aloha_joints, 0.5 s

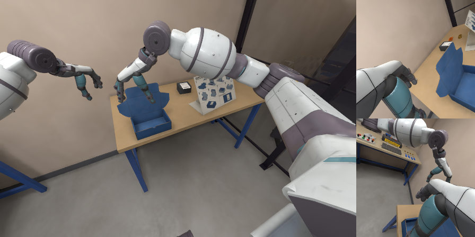R joints 90 47 -66 113 86 -72 7, 609 -68 364, 0 0 -100, 54 84 -1, 118, tips 21 -12 152, 30 126 155, 6 127 155. L joints 86 39 -64 90 66 -64 18, 824 111 336, 12 -7 -99, -86 49 -14, 75, tips 22 -10 153, 30 -105 155, 6 -106 154. Torso joints 557. Base. Head -25 42. Camera 114 -34 664, 68 -31 -66, -42 -91 0
[1.506, 0.679, -1.120, 1.572, 1.144, -1.122, 0.323, 0.63, 0.022, -0.010, 0.153, 0.030, -0.105, 0.155, 0.006, -0.106, 0.154, 1.579, 0.826, -1.159, 1.977, 1.509, -1.249, 0.130, 0.99, 0.021, -0.012, 0.152, 0.030, 0.126, 0.155, 0.006, 0.127, 0.155, 0.557, 0.000, 0.000, 0.000, -0.436, 0.732]

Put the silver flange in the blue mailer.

[1.507, 0.678, -1.120, 1.571, 1.145, -1.123, 0.322, 0.63, 0.022, -0.011, 0.153, 0.029, -0.105, 0.154, 0.006, -0.106, 0.154, 1.579, 0.827, -1.158, 1.976, 1.510, -1.249, 0.130, 0.99, 0.021, -0.013, 0.152, 0.030, 0.127, 0.155, 0.006, 0.128, 0.155, 0.557, 0.105, -0.009, 0.002, -0.435, 0.732]
